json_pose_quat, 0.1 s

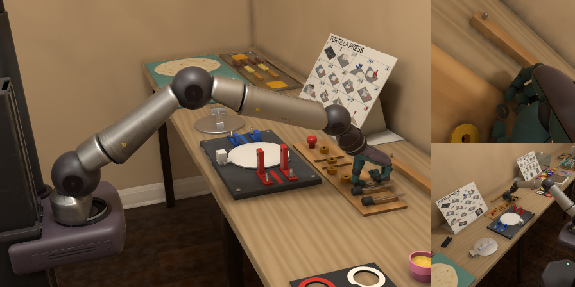R 794 -96 4, 0 0 -100, 100 0 0, 18, tips 17 23 107, 17 70 108, 6 43 74, -10 40 66, -21 39 59. Base. Camera 119 -1224 682, 21 90 -39, 96 -26 -7
{"arm": {"position": [0.794, -0.096, 0.004], "rotation": [0.000, 0.706, 0.708, 0.000], "gripper": 0.018, "thumb": [0.017, 0.023, 0.107], "index": [0.017, 0.070, 0.108], "middle": [0.006, 0.043, 0.074], "ring": [-0.010, 0.040, 0.066], "little": [-0.021, 0.039, 0.059]}, "base": [0.000, 0.000, 0.000]}

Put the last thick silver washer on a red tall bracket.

{"arm": {"position": [0.793, -0.096, 0.003], "gripper": 0.011, "thumb": [0.018, 0.028, 0.107], "index": [0.018, 0.065, 0.108], "middle": [0.006, 0.043, 0.075]}}
